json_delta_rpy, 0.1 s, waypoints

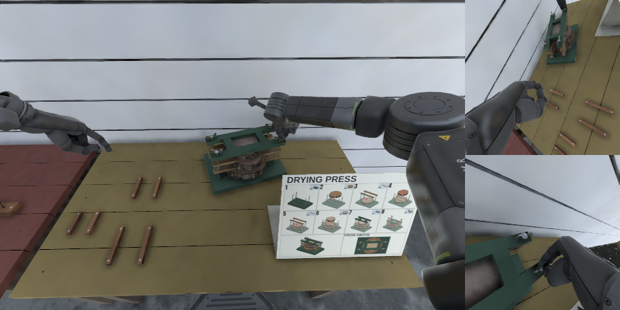R 626 -211 191, 1 -1 -100, 75 -66 1, 0, tips -2 45 118, 17 54 124, 1 58 125, -10 42 56, -22 42 51. L 402 372 336, -17 12 -98, -80 56 21, 0, tips 33 -78 94, 28 -110 121, 5 -40 64, -10 -37 59, -22 -37 55. Base. Camera 76 -1 684, 68 -3 -73, -4 -100 0

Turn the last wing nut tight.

{"right": {"position": {"x": -5.2, "y": 0.5, "z": 0.0}, "rotation": {"roll": -0.1, "pitch": 1.0, "yaw": -22.1}, "thumb": {"thumb_x": 20.0, "thumb_y": 28.0, "thumb_z": -14.0}, "index": {"index_x": 3.2, "index_y": -16.6, "index_z": -7.8}, "middle": {"middle_x": 4.1, "middle_y": -18.2, "middle_z": -10.2}, "ring": {"ring_x": 0.1, "ring_y": 1.9, "ring_z": -0.9}, "little": {"little_x": 0.7, "little_y": -0.9, "little_z": 1.0}}, "left": {"position": {"x": -2.1, "y": -1.0, "z": 0.9}, "rotation": {"roll": 0.0, "pitch": -0.1, "yaw": -0.4}, "thumb": {"thumb_x": 0.0, "thumb_y": -0.2, "thumb_z": 0.2}, "index": {"index_x": 0.5, "index_y": 0.6, "index_z": 0.1}, "middle": {"middle_x": 0.0, "middle_y": 0.1, "middle_z": -0.2}, "ring": {"ring_x": 0.0, "ring_y": -0.1, "ring_z": -0.1}, "little": {"little_x": 0.1, "little_y": -0.3, "little_z": 0.1}}, "base": {"forward": 0.0, "left": -0.1, "turn_left": 0.0}}
